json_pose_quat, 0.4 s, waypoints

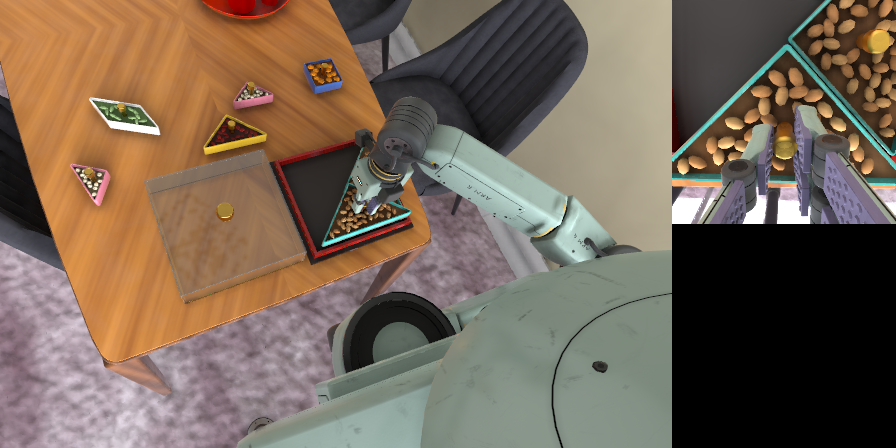R 503 -129 832, 0 0 -100, 12 -99 0, 14. Base. Camera 236 164 1544, 30 -29 -91, -31 -93 19
{"arm": {"position": [0.503, -0.129, 0.832], "rotation": [0.001, 0.998, 0.059, 0.000], "gripper": 0.014}, "base": [0.000, 0.000, 0.000]}

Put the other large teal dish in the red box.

{"arm": {"position": [0.503, -0.129, 0.813], "gripper": 0.000}}
